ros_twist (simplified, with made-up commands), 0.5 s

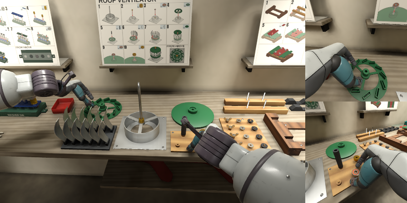R 754 -176 22, 25 48 -84, 91 -41 3, 27, tips 22 25 153, 22 90 154, 9 54 93. L 801 357 59, 35 -40 -85, -76 -65 -1, 29, tips 21 -24 153, 22 -92 155, 8 -54 93. Base. Camera 196 -264 574, 75 36 -55, 41 -91 -3

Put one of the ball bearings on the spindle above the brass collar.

right_twist: {linear: {x: -0.001, y: -0.001, z: 0.003}, angular: {x: 0.00, y: 0.00, z: 0.00}}
right_gripper: {position: 0.018}
right_thumb: {thumb_x: -0.001, thumb_y: 0.015, thumb_z: 0.000}
right_index: {index_x: 0.001, index_y: -0.010, index_z: 0.000}
right_middle: {middle_x: 0.000, middle_y: 0.000, middle_z: 0.000}
left_twist: {linear: {x: 0.000, y: 0.000, z: 0.000}, angular: {x: 0.00, y: 0.00, z: 0.00}}
left_gripper: {position: 0.029}
left_thumb: {thumb_x: 0.000, thumb_y: 0.000, thumb_z: 0.000}
left_index: {index_x: 0.000, index_y: 0.000, index_z: 0.000}
left_middle: {middle_x: 0.000, middle_y: 0.000, middle_z: 0.000}
cmd_vel: {linear: {x: 0.000, y: 0.000}, angular: {z: 0.000}}
